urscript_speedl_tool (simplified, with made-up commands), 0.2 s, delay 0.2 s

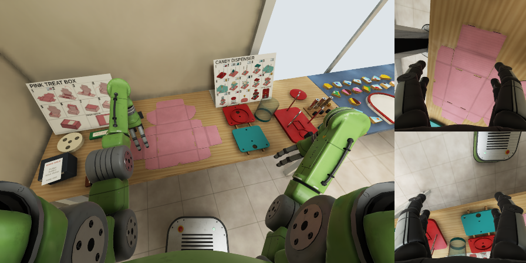R 412 578 257, 0 100 0, -100 0 0, 126, tips 18 -74 147, 18 74 147, -18 74 147, -18 -74 147. L -284 625 402, 8 97 -24, -42 25 87, 126, tips 18 74 147, 18 -74 147, -18 -74 147, -18 74 147. Base. Head 0 55. Camera 1606, 0 82 57, 100 0 0

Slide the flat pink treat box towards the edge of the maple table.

right: speedl(in_tool([0.000, 0.000, 0.000, 0.00, 0.00, 0.00]), a=5)
right: rq_move(0)
right: set_thumb([0.000, 0.000, 0.000])
right: set_index([0.000, 0.000, 0.000])
right: set_middle([0.000, 0.000, 0.000])
right: set_ring([0.000, 0.000, 0.000])
left: speedl(in_tool([0.005, 0.001, -0.006, 0.02, 0.03, 0.04]), a=5)
left: rq_move(0)
left: set_thumb([0.000, 0.000, 0.000])
left: set_index([0.000, 0.000, 0.000])
left: set_middle([0.000, 0.000, 0.000])
left: set_ring([0.000, 0.000, 0.000])
set_base([0.000, 0.000, 0.00])
set_head([0.00, 0.00])
